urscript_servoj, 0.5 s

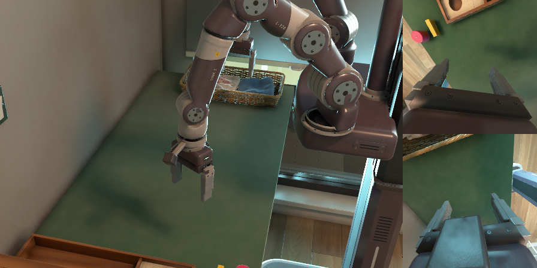R joints 20 28 11 121 0 19 75, 374 -301 1000, 1 -1 -100, -100 8 -1, 94. L joints 27 37 7 119 0 18 -148, 369 347 972, 0 0 -100, 86 -51 0, 92. Torso joints 802. Base. Camera 127 1312 1744, 19 -83 -53, -97 -24 2
servoj([0.3450, 0.4969, 0.1848, 2.1095, -0.0020, 0.3348, 1.3127]) # right
rq_move(0) # right
servoj([0.4744, 0.6422, 0.1188, 2.0689, -0.0002, 0.3104, -2.5745]) # left
rq_move(6) # left
set_torso([0.802])
set_base([0.000, 0.000, 0.0000])

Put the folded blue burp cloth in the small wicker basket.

halt
